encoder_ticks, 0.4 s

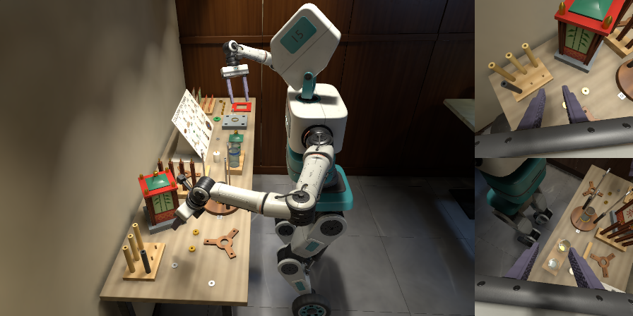R joints 119 70 -93 99 -45 104 -69, 359 -279 369, -17 47 -87, 94 35 0, 66. L joints 81 74 -82 95 -88 57 -8, 562 380 179, 48 -26 -84, -47 -88 1, 38. Torso joints 340. Base. Camera 278 1254 1060, 6 -83 -56, -100 -5 -3
3405,2847,988,3174,1532,3231,1261,66,2968,2896,1114,3134,1051,2693,1953,38,340,0,0,2048

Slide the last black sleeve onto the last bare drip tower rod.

3405,2847,988,3174,1532,3231,1261,66,2976,2808,1112,2968,959,2711,2096,38,340,0,0,2048
